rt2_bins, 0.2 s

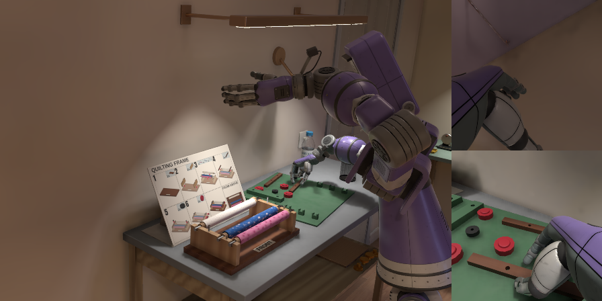R 460 -515 29, 1 47 -88, 100 -2 0, 13, tips 15 27 124, 15 65 125, 6 44 74, -10 40 66. L 408 301 589, 96 -27 -1, -26 -93 28, 96, tips 15 12 123, 21 -106 124, 4 -106 125, -13 -107 122. Base. Camera -96 1467 805, 40 -87 -30, -90 -43 4

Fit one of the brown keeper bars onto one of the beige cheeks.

0 128 128 126 128 128 128 220 128 126 129 128 131 129 128 128 128 128 128 128 128 128 128 128 128 128 0 128 128 128 128 128 128 128 128 128 128 128 128 128 128 128
